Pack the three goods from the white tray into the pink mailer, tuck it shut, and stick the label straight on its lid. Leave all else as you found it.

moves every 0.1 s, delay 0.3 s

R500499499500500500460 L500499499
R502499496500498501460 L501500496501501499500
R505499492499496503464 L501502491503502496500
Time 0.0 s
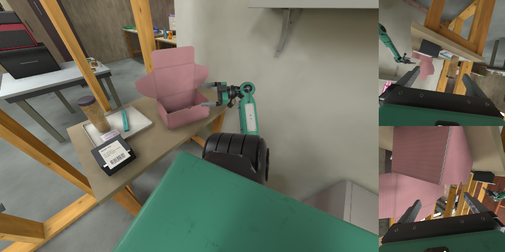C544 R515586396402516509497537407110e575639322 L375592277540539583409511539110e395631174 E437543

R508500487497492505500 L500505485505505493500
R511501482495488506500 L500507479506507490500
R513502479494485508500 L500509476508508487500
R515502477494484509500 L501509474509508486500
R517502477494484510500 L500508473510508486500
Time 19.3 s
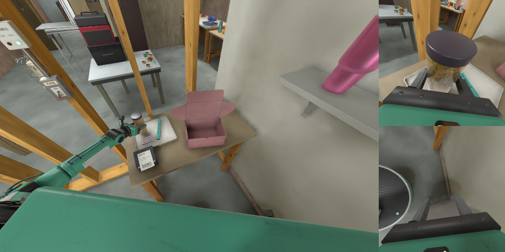C550 R600703258524590536586463534062e580621151 L415672396533546583593500463067e364621267 E507550

L514464492496496494500
L522468489494493492500
L528477486492491489500
L531483485491490488500
L531483485490490488500
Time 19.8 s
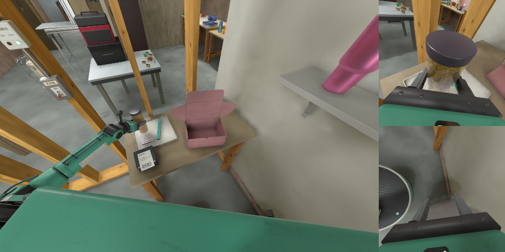C550 R600702258524590536586463534062e581621151 L420658394531549582595491470067e365623264 E507550

L530483485490490488500
L530483485490490487500
L531484485491490487500
L531484485491490488500
L531484484490491488500
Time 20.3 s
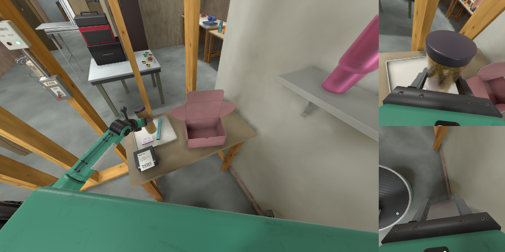C550 R600703258524590536586463534062e580621151 L435650386528557577594466492067e378635263 E507550

L531484484490491488500
L531484485490490488500
L531485486490490488500
L532486487490490488500
L532489489490490488500
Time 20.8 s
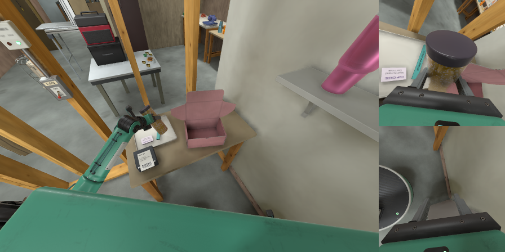C550 R600703258524590536586463534062e580621151 L451642379528565571583447517067e393644267 E507550

L533492492490490488500
L534495495490490489500
L535499498490489490500
L536502501490489490500
L536505503489489490500
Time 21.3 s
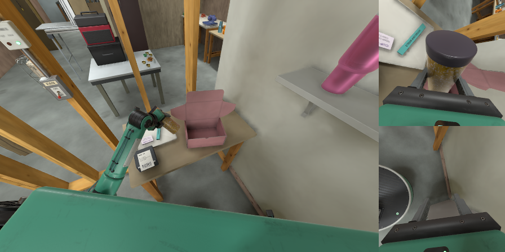C550 R600703258524590536586463534062e580621151 L468638374530572563564436542067e413650273 E507550

L536506505489489490500
L537507506489489490500e540498510
L537508506489489490500e539497509
L536508506489488490500e540496508
L537507506490488490500e540494507
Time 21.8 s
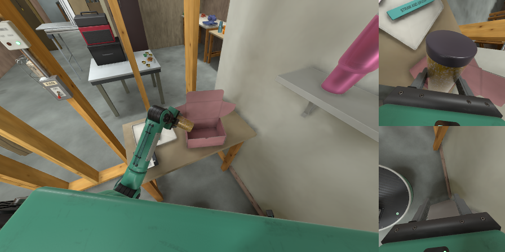C550 R600703258524590536586463534062e580621151 L488641377531578554541438567067e436651279 E507550

L537507506490489490500
L537507506489489490500
L536507506489489490500e531489508
L536506507490489491500e520489513
L534506506490489491500e513490514
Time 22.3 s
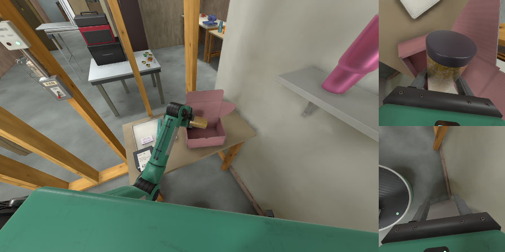C550 R600703258524590536586463534062e580621150 L508647381535582544514449585067e457648282 E507550

L530505505491490491500e507490515
L522503503493493493500e502492512
L513501501496496496500e500495509
L505499501498498498500e500497505
Le500499502
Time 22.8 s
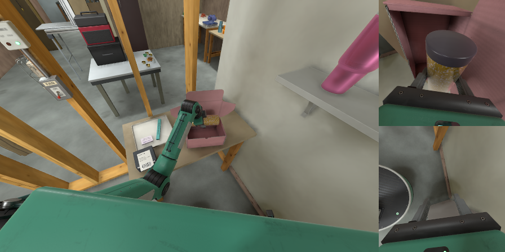C550 R600703258524590536586463534062e580621150 L525651384540584536491464593067e464643289 E507550

hold
L499498498
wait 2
L498498498
L497498498
hold
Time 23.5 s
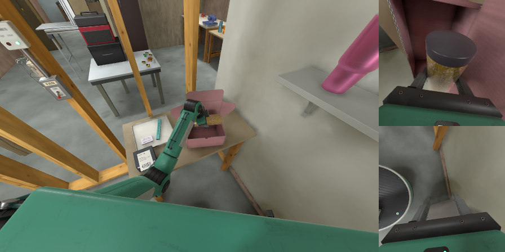C550 R600703258524590536586463534062e580621150 L527651385541584535489466593067e464642290 E507550

hold
hold
L500507500
L502518502
L502531505
L500539507
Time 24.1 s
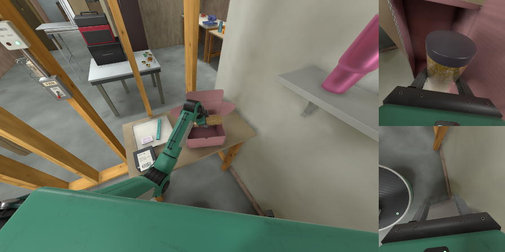C550 R600703258524590536586463534062e580621150 L527651385541584535489466593067e464642290 E507550

L498546508e494503498
L497546508e493501500
L497540507
L498531506
L498523504
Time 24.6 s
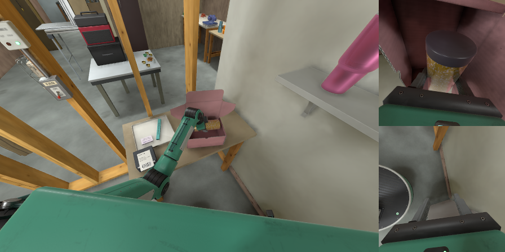C550 R600703258524590536586463534062e580621150 L527671389541584535489466594067e462643288 E507550

L498515502
L498507501
hold
hold
hold
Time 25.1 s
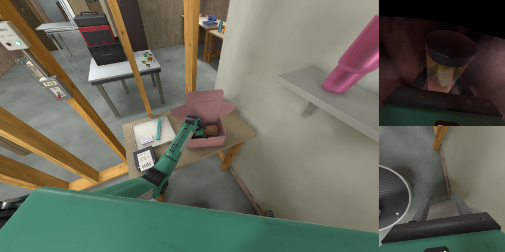C550 R600703258524590536586463534062e580621150 L527686391541584535489466593067e462643289 E507550

hold
L499498499500500500510
L499498499500500500509
hold
hold
L498499499
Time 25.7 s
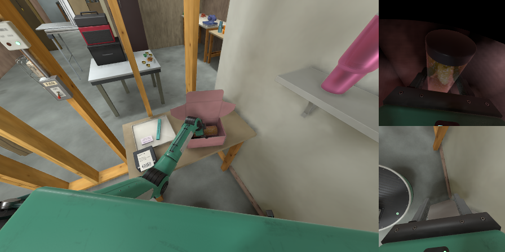C550 R600703258524590536586463534062e580621150 L527686392541584535489466593076e462643289 E507550

L499491498
L499479495
L500464492
L498455490500501500530
L489453487500504502500e492502502
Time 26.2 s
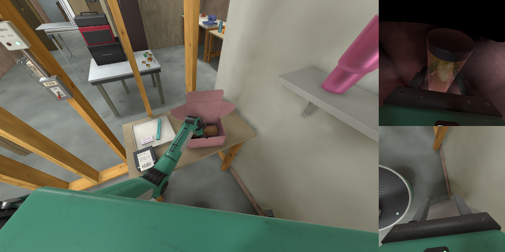C550 R600703258524590536586463534062e580621150 L527682391541584535489466593076e462643289 E507550

L476458484500507505500e482503504
L461471482500511508500
L450483481499515510500
L444490482499517511500
L443493484499517511500
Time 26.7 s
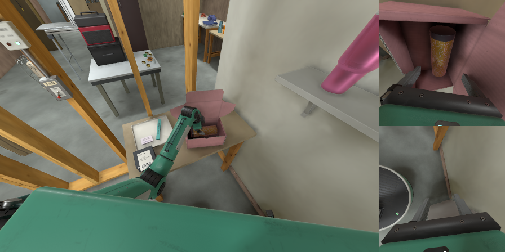C550 R600703258524590536586463534062e580621151 L518661384538587532500465594106e456645289 E507550

L442498486498517511500
L441503489498517511500e453497505
L441508493498517510500
L442513496497518509500
L442516498497518509500
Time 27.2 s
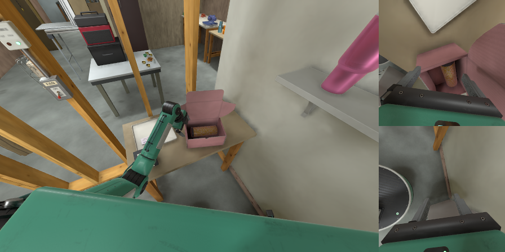C550 R600703258524590536586463534062e580621151 L489659376528594520535471589106e434646290 E507550

L443516499498517509500
L443516499498517508500
L443516499497517508500
L443516499497517509500
L444516500498516509500
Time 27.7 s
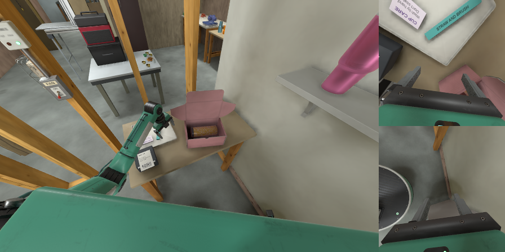C550 R600703258524590536586463534062e580621151 L459667375517598509566482573106e412642290 E507550

L446515500498516508500
L451513499498514507500
L463509499499511506500
L476506499499507504500
L489502500500504502500
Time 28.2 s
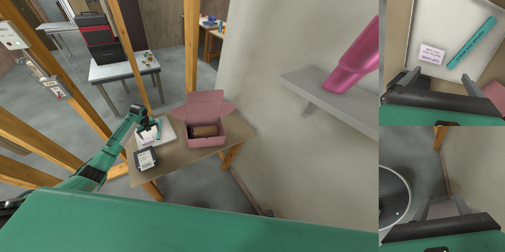C550 R600703258524590536586463534062e580621151 L430676376503600501586497551106e395635289 E507550

L497500500
L501499499500500500500
hold
L501500499
L501508499
L501516498500501500497
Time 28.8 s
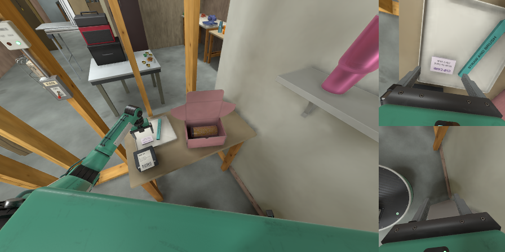C550 R600703258524590536586463534062e580621151 L423678376500600500589500545106e392633289 E507550

L501523498500502500496
L501526498e502503498
L501524499
L500518499
L500509499501501500497
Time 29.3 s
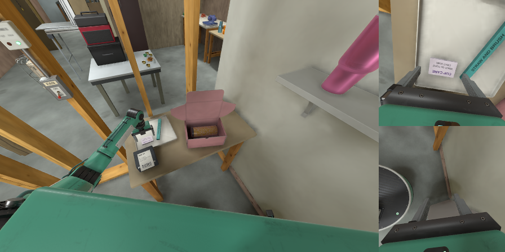C550 R600703258524590536586463534062e580621151 L424687375500600500590500543106e393635288 E507550

L500502499
hold
L501499499500500500497
hold
L500499500500500500497
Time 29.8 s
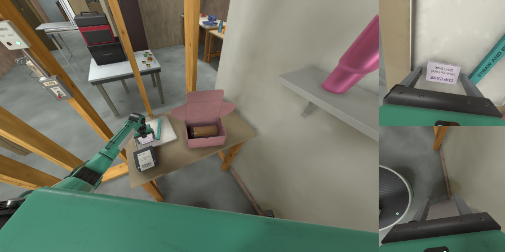C550 R600703258524590536586463534062e580621151 L424692375500600500590500543099e394636287 E507550

hold
L500498499500500500497
hold
L500499499500500500497
hold
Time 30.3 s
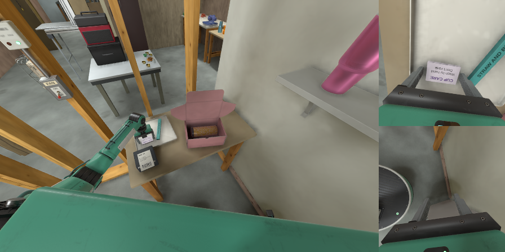C550 R600703258524590536586463534062e580621151 L424692375500600500590500543090e394636287 E507550

L501499499500500500497
hold
L500499499500500500497
hold
L500499499500500500497
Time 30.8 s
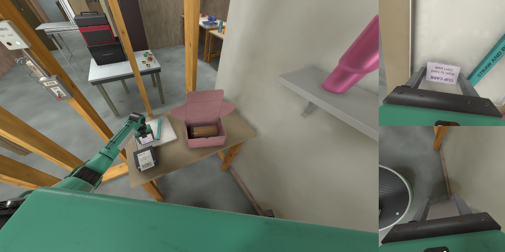C550 R600703258524590536586463534062e580621151 L424692375500600500590500543084e394636287 E507550

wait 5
L501499500
hold
hold
hold
L501490499
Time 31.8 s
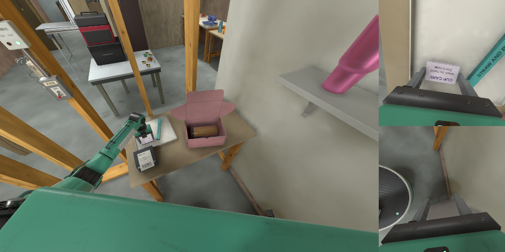C550 R600703258524590536586463534062e580621151 L424692375500600500590500543080e394636287 E507550

L503480498
L510471497501501500500
L521467494500502500500
L532466492500503500500
L541468490500504500500
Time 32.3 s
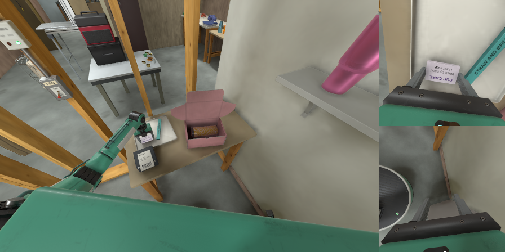C550 R600703258524590536586463534062e580621150 L425687375500600500591500542080e393635288 E507550

L544470489500505500500
L544470489500505500500
L545471489499504500500e515495517
L546472490499504500500e506485524
L547476493500505500500e503479530
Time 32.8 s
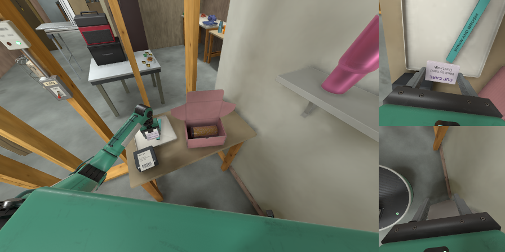C550 R600703258524590536586463534062e580621151 L444670371500600501593500536080e400636292 E507550

L549481496500505500500e507476533
L552487499500505499500e513474535
L553493502500505499500e523479531
L553498505499504499500e535489525
L554501507500504499500
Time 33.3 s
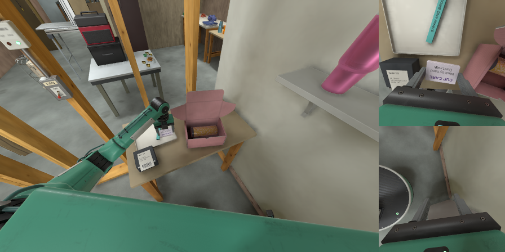C550 R600703258524590536586463534062e580621151 L469658367499600500596501528080e405625308 E507550

L553502508500505500500
L553502507500505500500
L553501507500504499500
L552501507501504499500
L548501506501504500500
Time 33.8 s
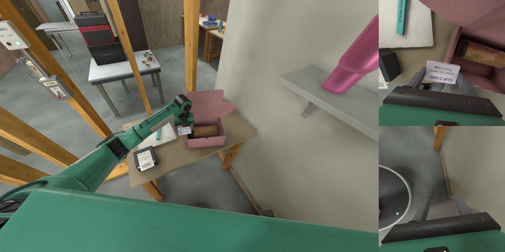C550 R600703258524590536586463534062e580621150 L497658371499600500598501520080e426621318 E507550

L543501505501504500500
L532501504500503499500
L521500502500502499500
L509499501
hold
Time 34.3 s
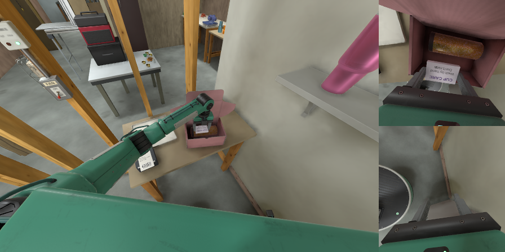C550 R600703258524590536586463534062e580621150 L523660374499600500599501512080e448616322 E507550

hold
hold
hold
hold
L498499499
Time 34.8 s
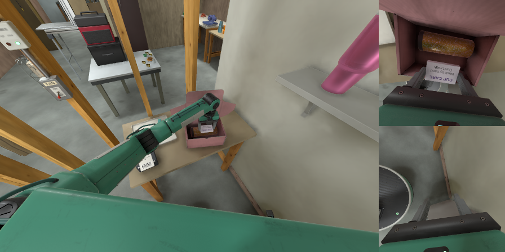C550 R600703258524590536586463534062e580621150 L527660375500600500599500511080e451616322 E507550

hold
L498499499
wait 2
L499507497
L499517495
L499529496e500507495
L499538498
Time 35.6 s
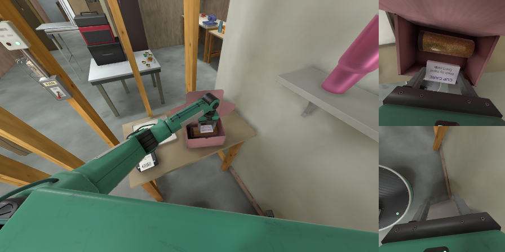C550 R600703258524590536586463534062e580621150 L527661375500600500599500511080e451616322 E507550

L499544499
L499544499
L499537498
L499528499
L499520499
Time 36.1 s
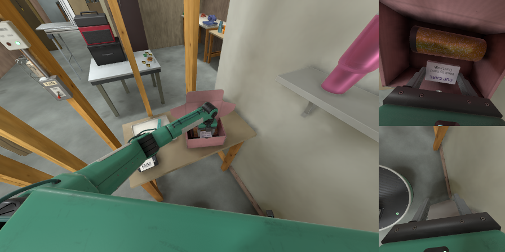C550 R600703258524590536586463534062e580621150 L527679374500600500599500511080e453621317 E507550

L499515499
L499508499
hold
hold
hold
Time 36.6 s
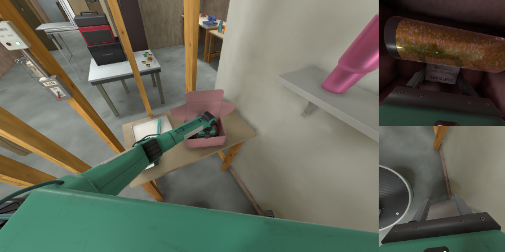C550 R600703258524590536586463534062e580621150 L527692374500600500599500511080e456623315 E507550

L499499500500500500512
hold
L499498499
hold
L499494499
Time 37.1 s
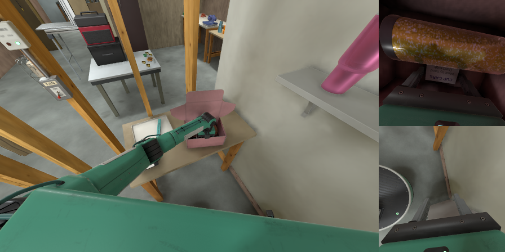C550 R600703258524590536586463534062e580621150 L527692374500600500599500511092e456623315 E507550

L499486499
L499472500
L499459500e490491510
L496451499500500500497e487489512
L491448498e485489511
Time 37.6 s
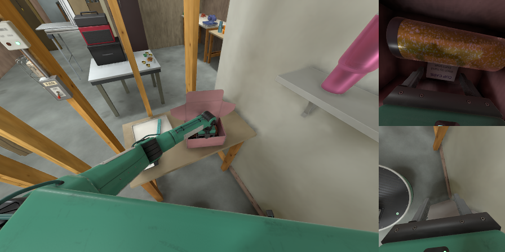C550 R600703258524590536586463534062e580621150 L527686374500600500599500511092e454623316 E507550

L479455497501500500497e475494507
L462470496503500500500
L449482495504500500497
L443488494503500501500
L443491495503500501497
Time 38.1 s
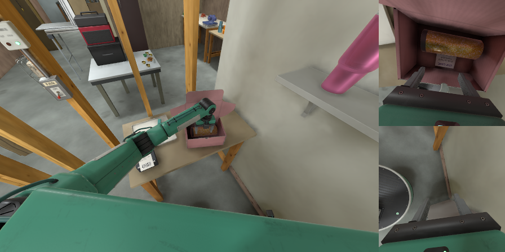C550 R600703258524590536586463534062e579621150 L518663373500600503599500511086e441619320 E507550

L444495497503501501500
L444500500504501501497e450499488
L444504503504500500500e451497487
L445508507504500500497
L446512511504500501500
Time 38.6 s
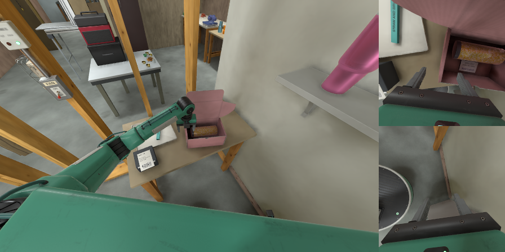C550 R600703258524590536586463534062e580621150 L489660372499600510599500510077e414622315 E507550

L449515516504500501497
L452517522504500501500
L457519528504500501497
L461519534504500500500
L464519535504501500497
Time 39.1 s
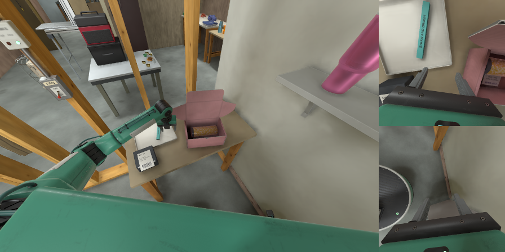C550 R600702258524590536586463534062e580621150 L462667379498599517599500510071e395620307 E507550

L468517534504501500500
L475514528503500501497e502494505
L483510520503500501500
L491505511502500500497
L496501503
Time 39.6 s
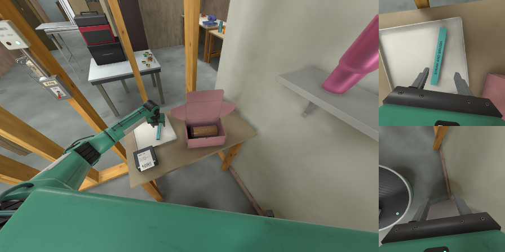C550 R600702258524590536586463534062e580621150 L443677397498597522600500510062e392618307 E507550

L500498500501500500497
hold
L501499499500500500497
L500504500
L500512501500501500497
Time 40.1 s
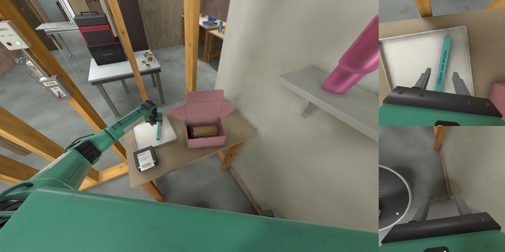C550 R600703258524590536586463534062e580621150 L441678400498597524600500509056e393617308 E507550

L501520502
L501525504500501500497
L500525504
L500521502500500500497
L500513501
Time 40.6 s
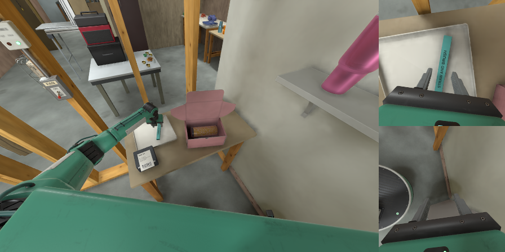C550 R600703258524590536586463534062e580621150 L441686402498597524600500508047e396620308 E507550

L500505500501500500497
hold
hold
L500499499500500500497
hold
